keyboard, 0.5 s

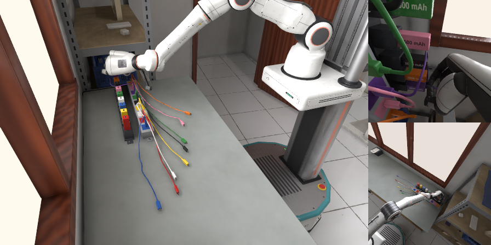R -346 541 1133, -38 48 79, -92 -17 -34, 0, tips 21 54 153, 26 77 157, 10 64 89, -15 61 79, -32 59 72. Base. Camera 651, 0 61 80, 100 0 0

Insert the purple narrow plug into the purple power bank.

> a1 f4 i1 j1
